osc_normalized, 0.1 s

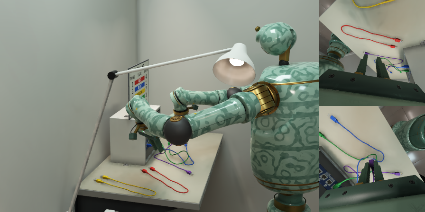R 485 65 929, 0 -18 -98, -100 0 0, 13. L 447 306 966, -13 -45 -89, 96 -27 -1, 25. Base. Camera -507 1544 1534, 59 -77 -24, -79 -61 0

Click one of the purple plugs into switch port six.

[0.060, -0.010, 0.024, 0.000, 0.003, 0.207, 1.00, 0.000, 0.000, 0.000, 0.000, 0.000, 0.000, 0.55, 0.000, 0.000, 0.000]
